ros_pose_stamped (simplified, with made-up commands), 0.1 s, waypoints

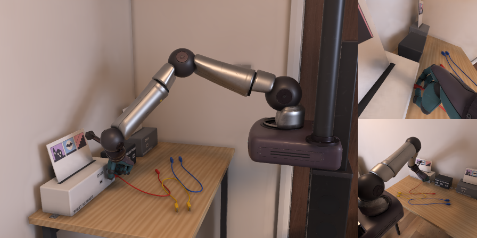R 643 124 30, 32 -2 -95, -5 -100 0, 0, tips 14 36 106, 19 56 108, 6 45 63, -10 43 56, -22 42 51. Base. Camera 7 1177 551, 33 -91 -24, -94 -33 -1
pose: {position: {x: 0.6434, y: 0.1239, z: 0.0302}, orientation: {x: 0.986, y: -0.024, z: 0.164, w: 0.004}}
gripper: {position: 0.0000}
thumb: {thumb_x: 0.0144, thumb_y: 0.0362, thumb_z: 0.1056}
index: {index_x: 0.0187, index_y: 0.0558, index_z: 0.1082}
middle: {middle_x: 0.0064, middle_y: 0.0451, middle_z: 0.0630}
ring: {ring_x: -0.0104, ring_y: 0.0430, ring_z: 0.0559}
little: {little_x: -0.0222, little_y: 0.0421, little_z: 0.0507}
base: {forward: 0.0000, left: 0.0000, turn_left: 0.000}

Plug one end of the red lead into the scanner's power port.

pose: {position: {x: 0.6424, y: 0.1232, z: 0.0301}, orientation: {x: 0.986, y: -0.024, z: 0.163, w: 0.004}}
gripper: {position: 0.0003}
thumb: {thumb_x: 0.0136, thumb_y: 0.0360, thumb_z: 0.1056}
index: {index_x: 0.0187, index_y: 0.0546, index_z: 0.1081}
middle: {middle_x: 0.0064, middle_y: 0.0448, middle_z: 0.0629}
ring: {ring_x: -0.0108, ring_y: 0.0424, ring_z: 0.0557}
little: {little_x: -0.0218, little_y: 0.0421, little_z: 0.0506}
base: {forward: -0.0006, left: 0.0000, turn_left: 0.000}
